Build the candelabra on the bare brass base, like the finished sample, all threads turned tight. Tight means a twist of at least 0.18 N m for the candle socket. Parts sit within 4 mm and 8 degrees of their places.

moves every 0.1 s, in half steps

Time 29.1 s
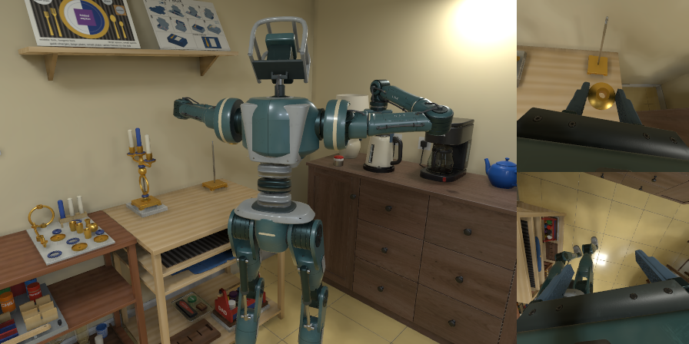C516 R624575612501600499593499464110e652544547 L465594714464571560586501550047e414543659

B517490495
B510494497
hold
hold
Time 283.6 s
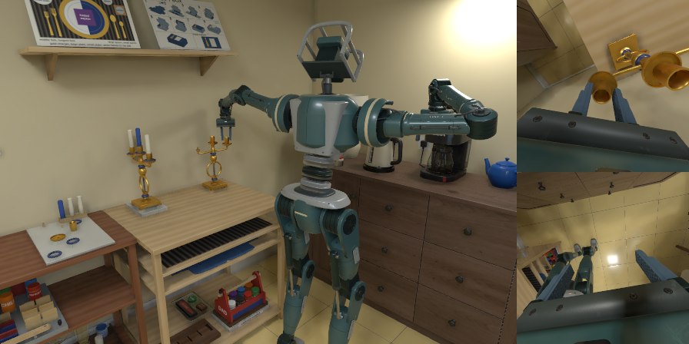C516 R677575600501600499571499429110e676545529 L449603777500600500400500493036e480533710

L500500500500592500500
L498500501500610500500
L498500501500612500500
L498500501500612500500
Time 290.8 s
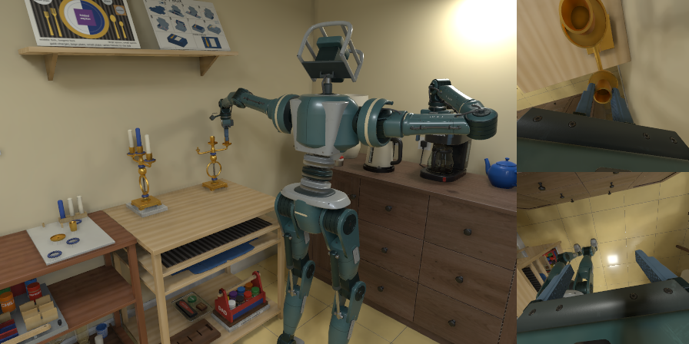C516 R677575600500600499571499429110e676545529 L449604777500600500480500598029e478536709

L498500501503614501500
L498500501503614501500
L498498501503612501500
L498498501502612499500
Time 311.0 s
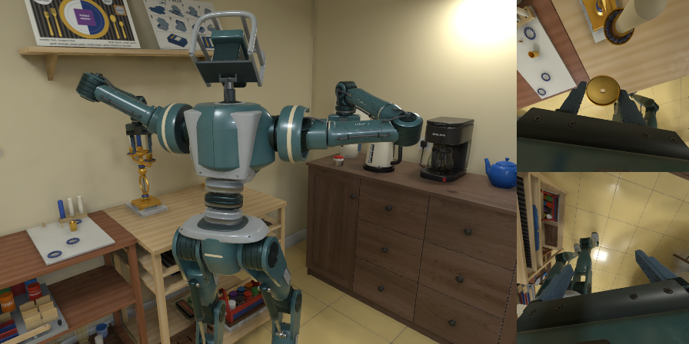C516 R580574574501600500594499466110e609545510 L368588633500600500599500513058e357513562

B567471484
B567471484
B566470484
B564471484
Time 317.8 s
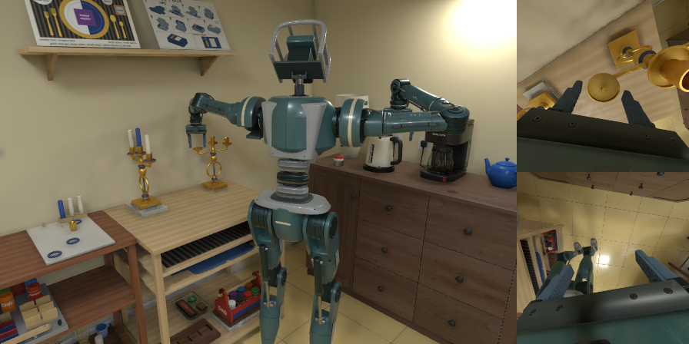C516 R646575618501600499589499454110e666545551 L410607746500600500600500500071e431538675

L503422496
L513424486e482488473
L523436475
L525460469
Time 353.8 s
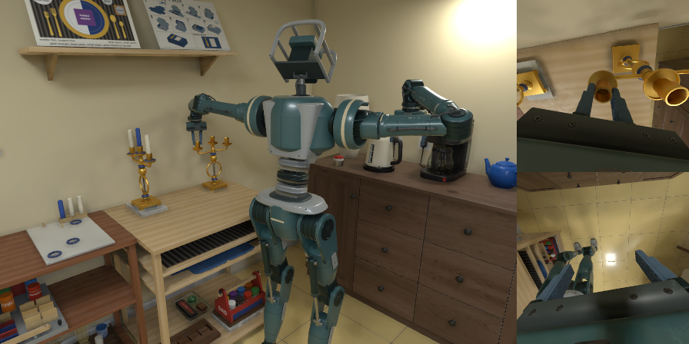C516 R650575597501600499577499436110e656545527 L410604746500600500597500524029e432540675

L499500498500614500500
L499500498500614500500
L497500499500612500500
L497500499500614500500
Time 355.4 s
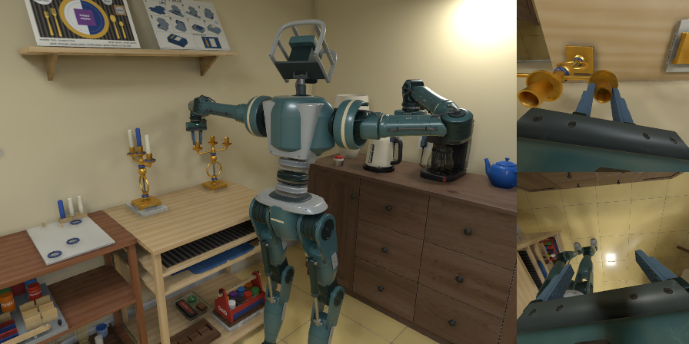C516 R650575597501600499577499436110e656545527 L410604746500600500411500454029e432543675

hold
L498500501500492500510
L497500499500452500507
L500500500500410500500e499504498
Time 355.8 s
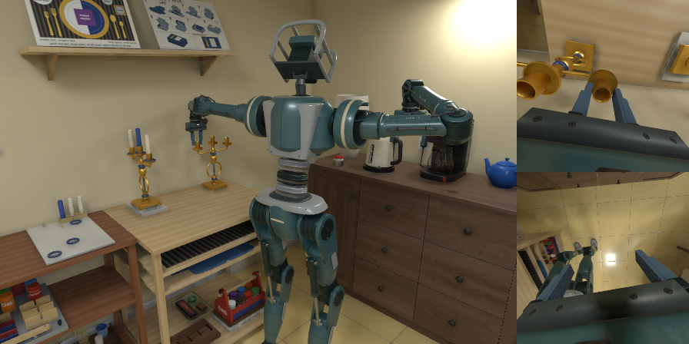C516 R650574597501600499577499436110e656545527 L409604746500600499424500435036e432542675

L500498500500390500500
L500500500500388500500
L499500498500386500500
L502500499500386500500
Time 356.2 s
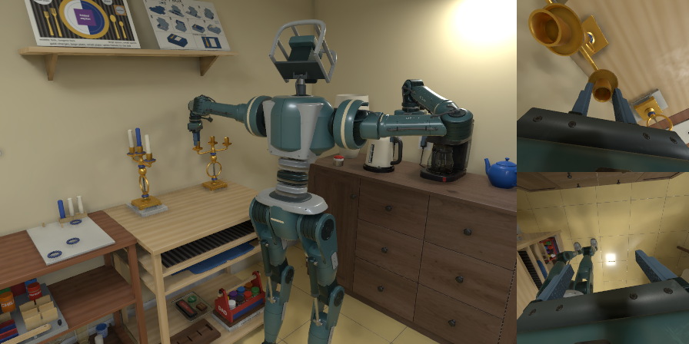C516 R650575597501600499577499436110e656545527 L409604746500600500496500400036e432542675

L502500499500386500500
L500500500500386500500e500498500
L500500500500386500500
L500500500500386500500
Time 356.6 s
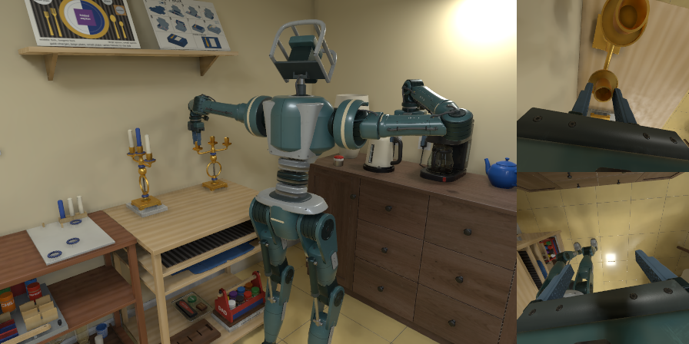C516 R650574597501600499577499436110e656545527 L409604746500600499571499430036e432541675

L500500500500386500500
L502500499501386502500e497500499
L502500499501386502500
L502500499500388500500
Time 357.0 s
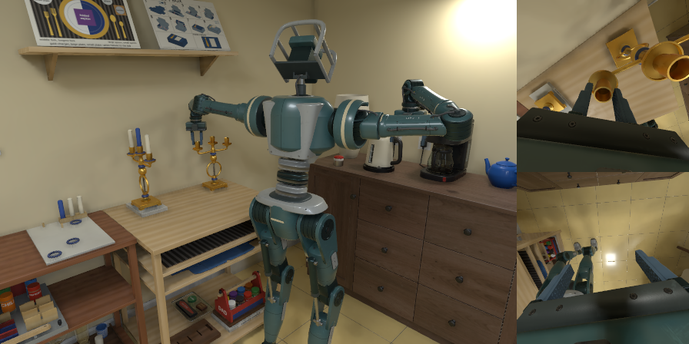C516 R650575597501600499577499436110e656545527 L410604745500600500600500505036e432541674

L500500500500388500500
L501500502500386500500
L501500502500386500500e502498499
L500500500500386500500
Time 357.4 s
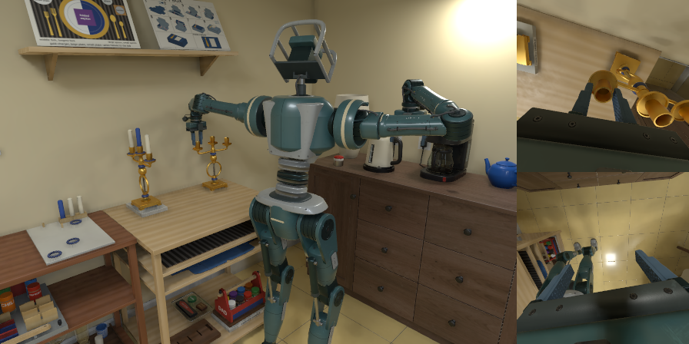C516 R650574597501600499577499436110e656545527 L410604746500600500564500577036e432539675

L500500500500386500500
L500500500500386500500
L500500500500386500500e501498502
L500500500500386500500
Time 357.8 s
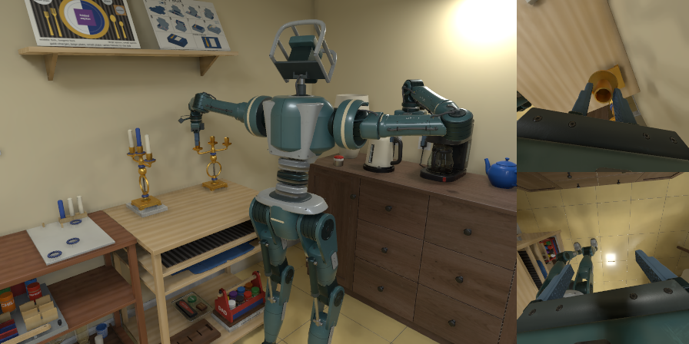C516 R650575597501600499577499436110e656545527 L410604746500600500486500599036e433538675

L501500502500386500500
L498500501500386500500
L498500501500386500500e500502504
L500500500500386500500
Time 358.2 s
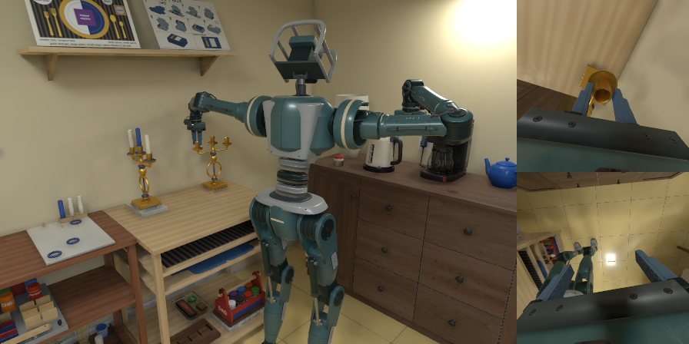C516 R650574597501600499577499436110e656545527 L410604746500600500417500556036e433538676

L500500500500386500500
L498500501500394500500
L500500500500432500500
hold
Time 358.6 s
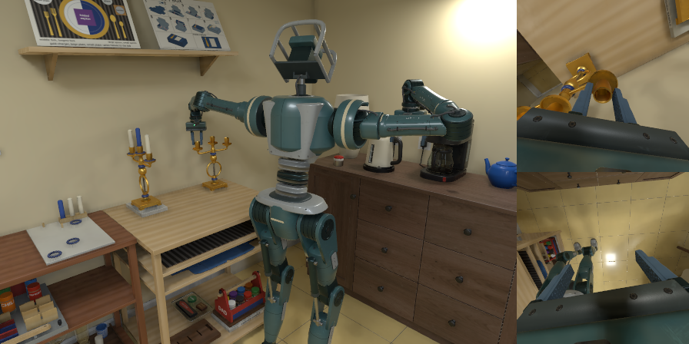C516 R650575597501600499577499436110e656545527 L410604746500600500400500500036e434537676

hold
hold
L500500500500546500481
L500500500500592500500
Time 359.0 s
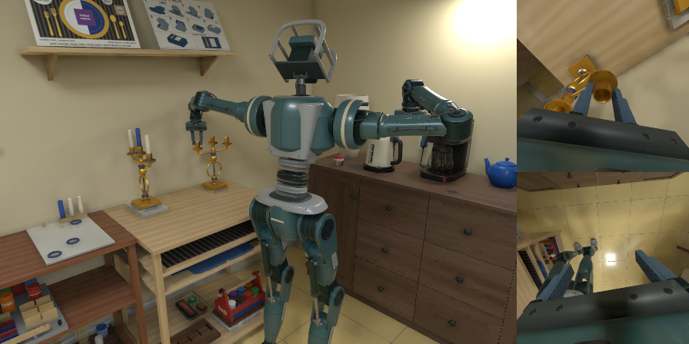C516 R650575597501600499577499436110e656545527 L410604746500600500401500510035e433537676

L500500500500612500500e496510497
L500500500500614500500
L500500500500614500500
L500500500500614500500
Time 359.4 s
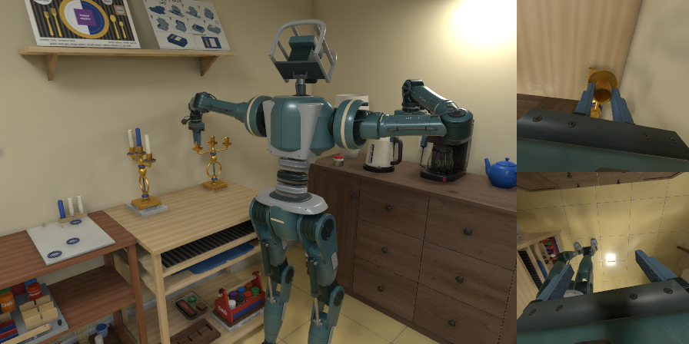C516 R650575597501600499577499436110e656545527 L410604746500600500448500586029e433538676

L499500498500614500500
L499500498500614500500e496508497
L499500498500614500500
L499500498500614500500
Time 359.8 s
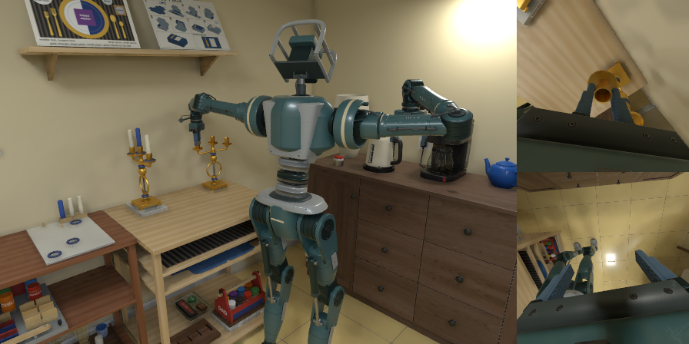C516 R650574597501600499577499436110e656545527 L410604746500600500529500596029e433539675

L499500498500614500500
L499500498500614500500
L499500498500614500500e497508499
L499500498500614500500
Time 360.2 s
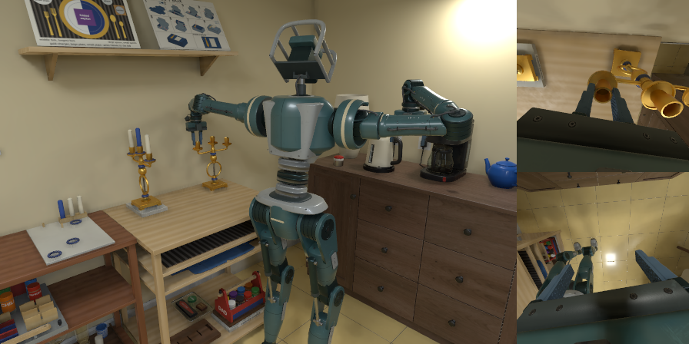C516 R650575597501600499577499436110e656545527 L410604746500600500590500543029e432540675

L499500498500614500500
L499500498500614500500
L499500498500614500500
L497500499500614500500e498508501
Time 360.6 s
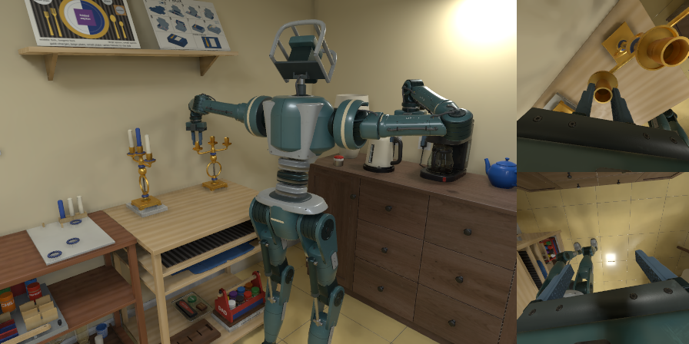C516 R650575597501600499577499436110e656545527 L410604746500600500593500463029e432540675

L497500499500614500500
L497500499500614500500
L497500499500614500500
L497500499500614500500
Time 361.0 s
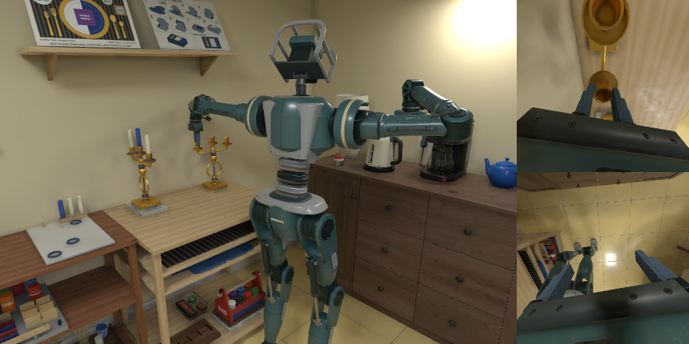C516 R650575597501600499577499436110e656545527 L410604746500600500544500410029e432541675

L497500499500614500500e498508501
L497498499500614500500
L498498501500614500500
L498498501500614500500
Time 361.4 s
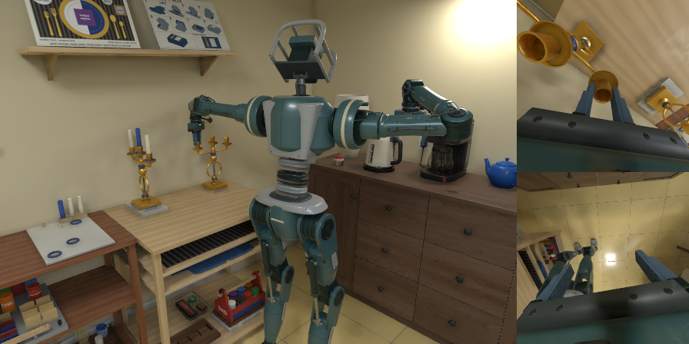C516 R650575597501600499577499436110e656545527 L410604746500600500454500411029e432542675

L498498501500614500500
L498498501500606500500
L498498501500566500500e500506500
L498498501500526500500
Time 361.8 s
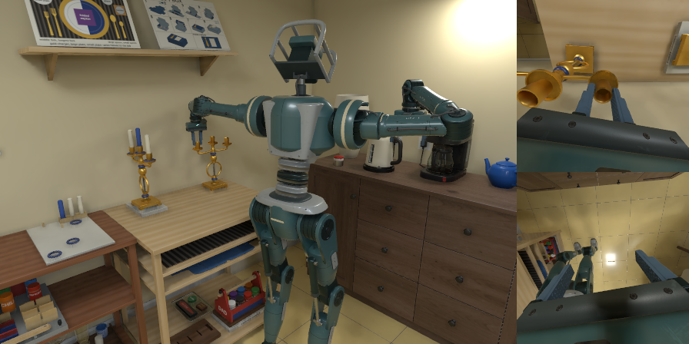C516 R650575597501600499577499436110e656545527 L410604746500600500412500452029e432543675

hold
hold
L497498499500452500510
L497498499500406500506
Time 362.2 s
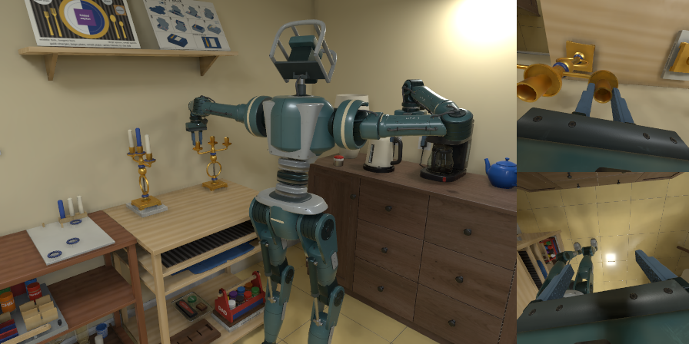C516 R650574597501600499577499436110e656545527 L409604746500600500423500436034e432543675

L497498499500386500500
L501500502500386500500e501502497
L501500502500386500500
L502502499500386500500
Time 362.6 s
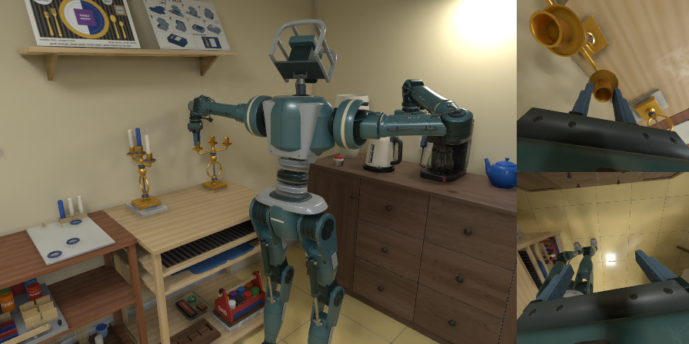C516 R650574597501600499577499436110e656545527 L409604746500600499496499400035e432543675

L499502498500386500500
L500500500500386500500
L500498500500386500500
L502500499500386500500e499500498
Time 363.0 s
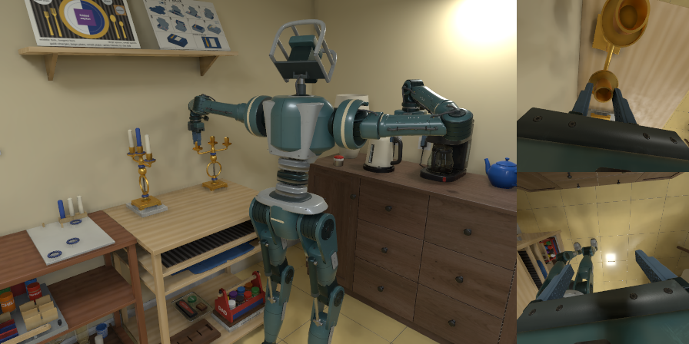C516 R650575597501600499577499436110e656545527 L409604746500600499571500430035e432541675

L502500499500386500500
L502500499500386500500
L500500500501386502500
L500500500501386502500
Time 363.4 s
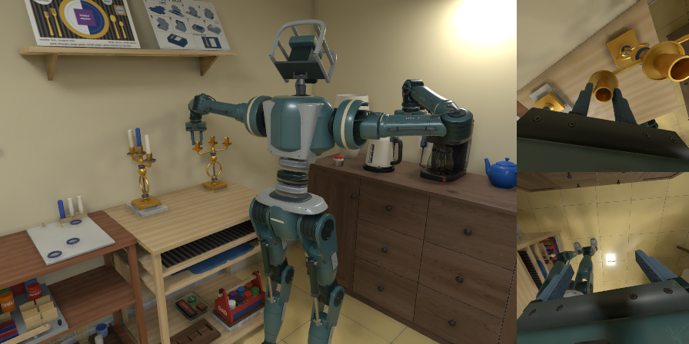C516 R650575597501600499577499436110e656545527 L409604746499600500600501505035e432540675

L500500500500386500500e500500500
L500500500500386500500
L501500502500386500500
L503500501500386500500
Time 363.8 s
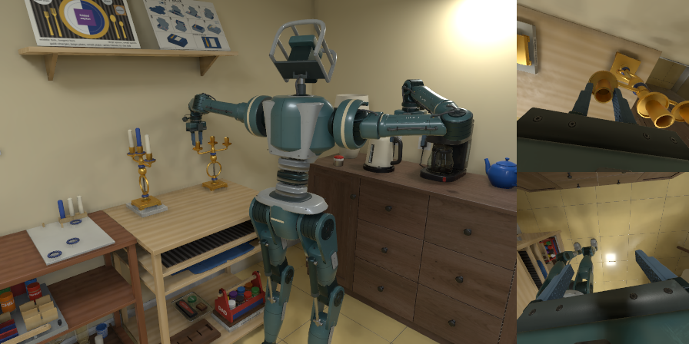C516 R650575597501600499577499436110e656545527 L410604746500600500563501577035e432540675

L501500502500386500500
L500500500500386500500e500502500
L500500500500386500500
L500500500500386500500
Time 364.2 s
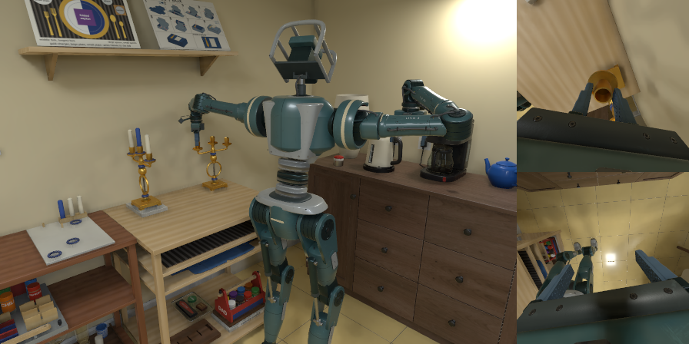C516 R650575597501600499577499436110e656545527 L410604746500600500485500599035e433539675

L500500500500386500500
L500500500500386500500
L500500500500386500500
L498500501500386500500e501500502
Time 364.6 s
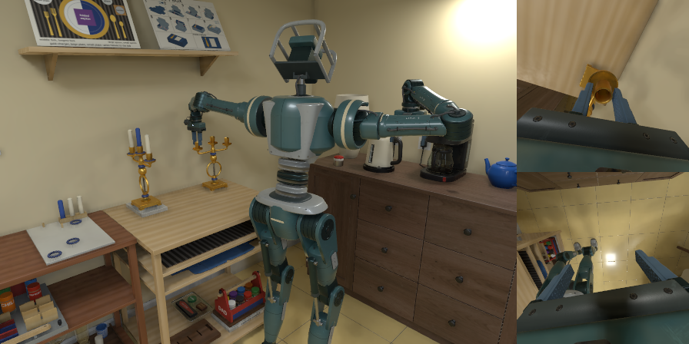C516 R650575597501600499577499436110e656545527 L410604746500600500423500564035e433537676

L498500501500386500500
L500500500500394500500
L500500500500432500500
hold
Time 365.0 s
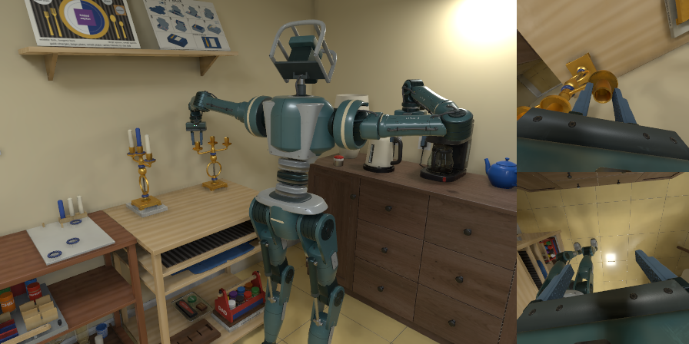C516 R650575597501600499577499436110e656545527 L410604746500600500400500498035e433537676

hold
hold
L500500500500544500482
L500500500500590500500
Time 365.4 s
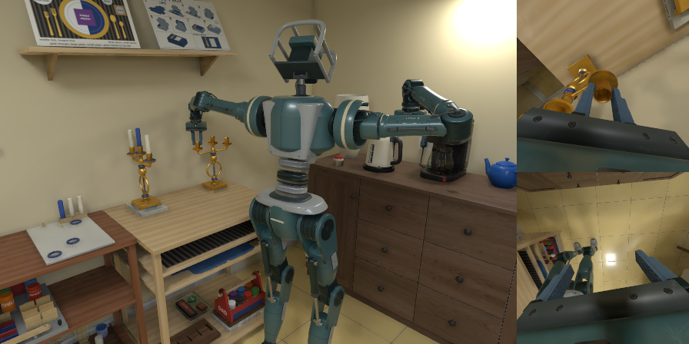C516 R650575597501600499577499436110e656545527 L410604746500600500402500519030e433537676

L500500500500610500500e496510497
L499500498500610500500
L499500498500610500500
L499500498500610500500
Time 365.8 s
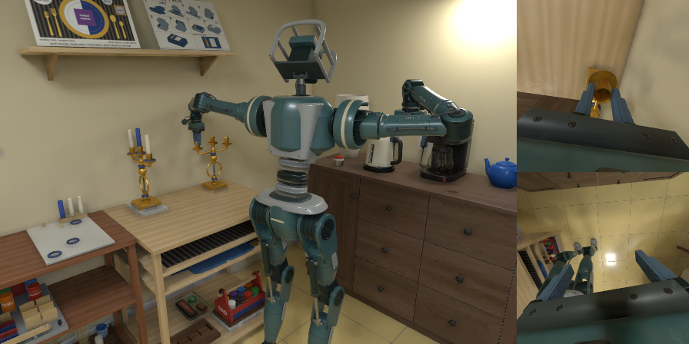C516 R650575597501600499577499436110e656545527 L410604746500600500446500584030e433538676

L499500498500610500500
L499500498500610500500
L499498498500612500500e497506495
L499498498500612500500
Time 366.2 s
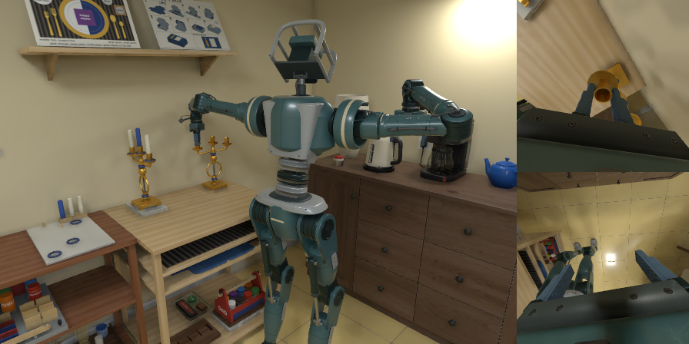C516 R650575597501600499577499436110e656545527 L410604746500600500513500599030e433539675

L499498498500610500500
L499498498500610500500
L499498498500610500500
L499498498500610500500e497508499
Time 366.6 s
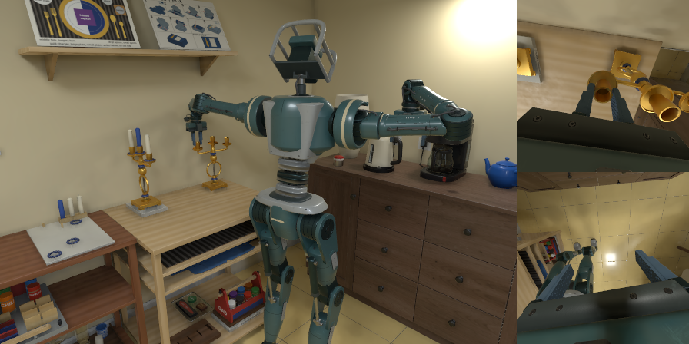C516 R650575597501600499577499436110e656545527 L410604746500600499586500551030e432539675

L499498498500610500500
L499498498500612500500
L499498498500612500500
L497498499500610500500
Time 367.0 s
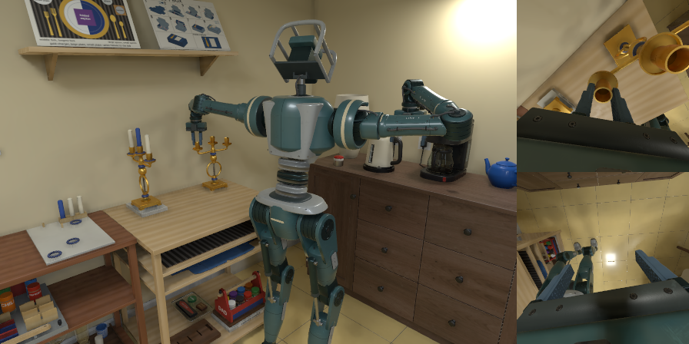C516 R650574597501600499577499436110e656545527 L410604746500600500598500482030e432540675

L497498499500610500500e498508501
L497498499500610500500
L497498499500610500500
L497498499500610500500
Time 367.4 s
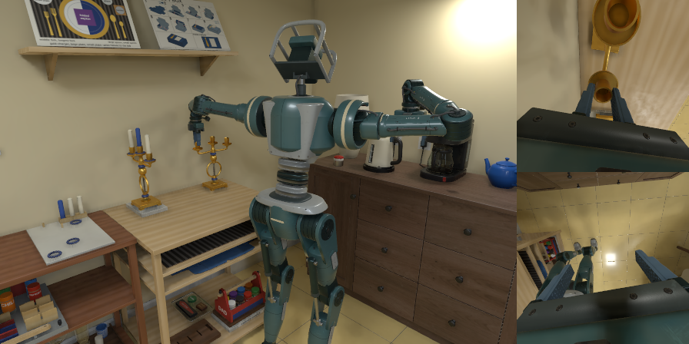C516 R650575597501600499577499436110e656545527 L410604746500600500547500412030e432541675

L497498499500612500500
L497498499500604500500
L500498500500566500500e498508501
L504498500500526500500
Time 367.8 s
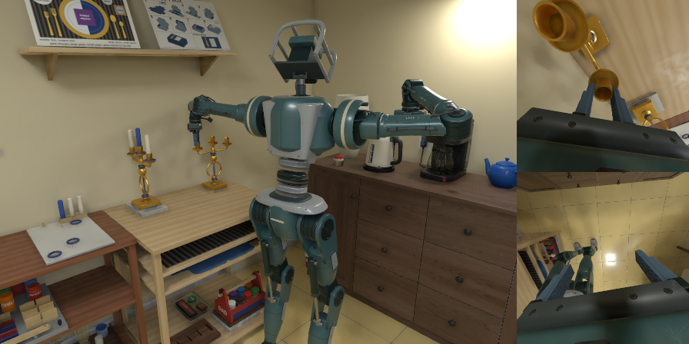C516 R650574597501600499577499436110e656545527 L409605746499600500491500400029e432542675

hold
L504498498
L504498498499502498513
hold
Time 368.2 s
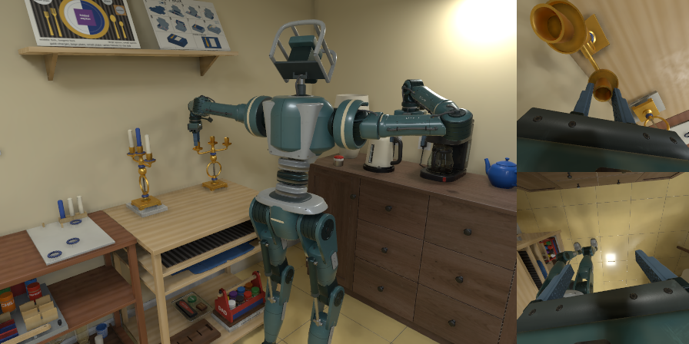C516 R650575597501600499577499436110e656545527 L409604746500600500490500401037e432543675

hold
hold
L501498502
L498484501
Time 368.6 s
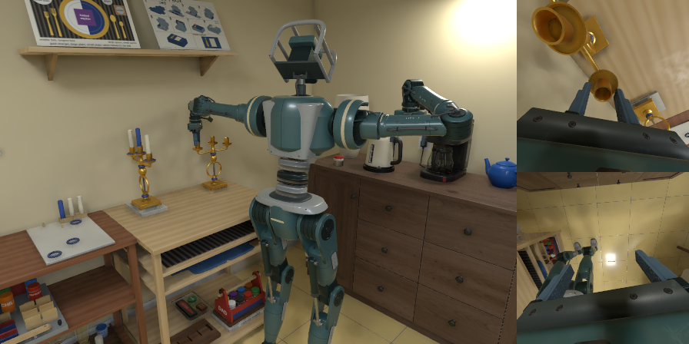C516 R650575597501600499577499436110e656545527 L409604746500600499489500401042e432543675

L497466499501498502500
L501446493
L513434482
L531446464
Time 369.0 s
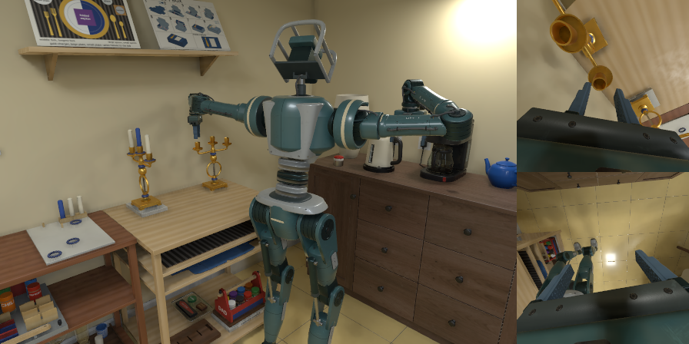C516 R650575597501600499577499436110e656545527 L410594744499600500490500400042e431540672

L547466448
L557486436e476480429
L559496435e481486429
L547502448e487490446
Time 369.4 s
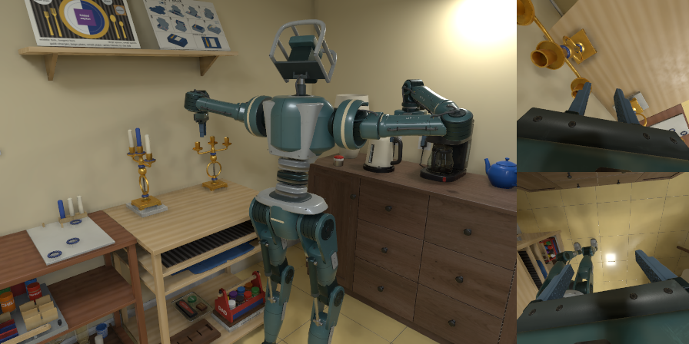C516 R650575597501600499577499436110e656545527 L422589731499600500490500400042e426535657

L533502465e493494465
L518502482
hold
hold
